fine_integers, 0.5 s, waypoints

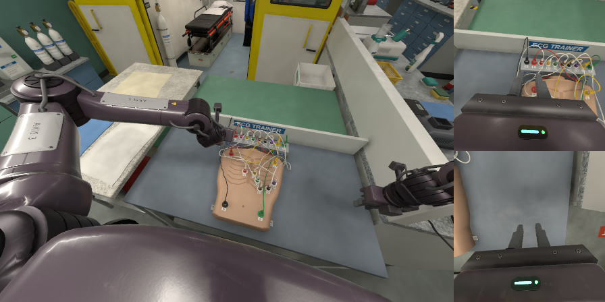R 406 -399 182, 12 0 -99, 1 -100 0, 26. L 565 145 243, 73 0 -68, 0 -100 0, 26. Base. Camera 125 16 718, 58 16 -80, 26 -97 0
40565,-39862,18219,31336,120,1933,2566,56536,14481,24346,-28754,26,-12571,2574,0,0,0

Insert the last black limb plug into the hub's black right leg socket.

done
